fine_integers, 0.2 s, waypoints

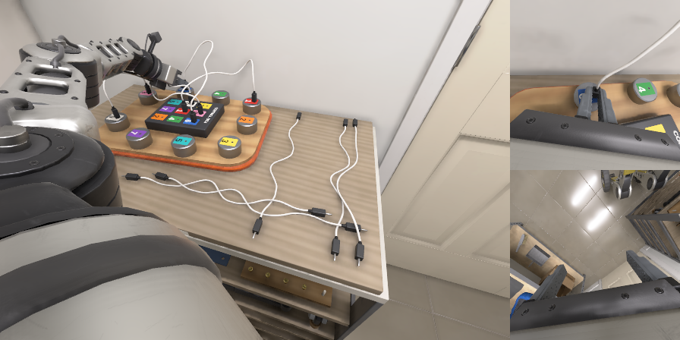R 343 -380 292, 0 0 -100, 0 100 0, 110. L 419 793 93, 73 21 -65, 27 -96 0, 12. Base. Head 49 44. Camera 95 63 424, 48 54 -69, 75 -66 0
34320,-38041,29243,-16,-31410,6,11000,41893,79339,9271,-27270,-3711,-12587,1183,0,0,0,8505,7593

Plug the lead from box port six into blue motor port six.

34298,-38085,29197,-14,-31412,-7,11000,41885,79327,9460,-27197,-3720,-12743,2683,-1,0,-3,8488,7593
